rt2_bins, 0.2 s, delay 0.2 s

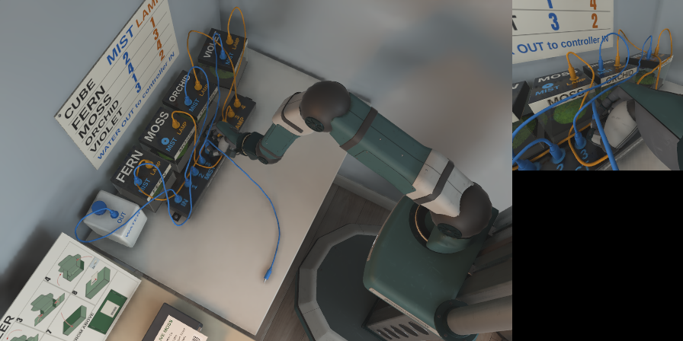R 685 59 76, 47 54 -70, 75 -66 0, 2, tips 17 34 107, 18 57 109, 6 45 62. Base. Camera 253 469 1361, 19 -31 -93, -83 -56 2

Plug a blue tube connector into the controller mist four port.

0 128 128 128 128 128 128 255 128 128 128 128 128 128 128 128 128 128 128 128
